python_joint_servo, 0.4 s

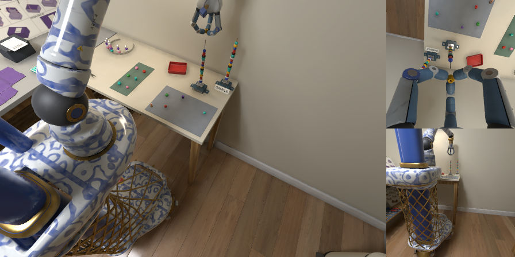R joints 5 37 -17 67 10 77 -91, 596 -136 1080, 0 0 -100, 32 95 0, 12, tips 0 -14 132, 12 7 131, -12 7 131. Torso joints 559. Base. Camera -58 -402 1479, 50 21 -84, 47 -88 6
arm.servo_j([0.084, 0.647, -0.289, 1.165, 0.177, 1.349, -1.595])
arm.gripper.move(0.012)
arm.move_thumb(0.000, -0.014, 0.132)
arm.move_index(0.012, 0.007, 0.131)
arm.move_middle(-0.012, 0.007, 0.131)
torso.move(0.559)
base.move(0.000, 0.000, 0.000)

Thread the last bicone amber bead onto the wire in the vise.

arm.servo_j([0.084, 0.658, -0.283, 1.216, 0.178, 1.288, -1.600])
arm.gripper.move(0.000)
arm.move_thumb(0.000, -0.009, 0.129)
arm.move_index(0.006, 0.003, 0.127)
arm.move_middle(-0.006, 0.004, 0.127)
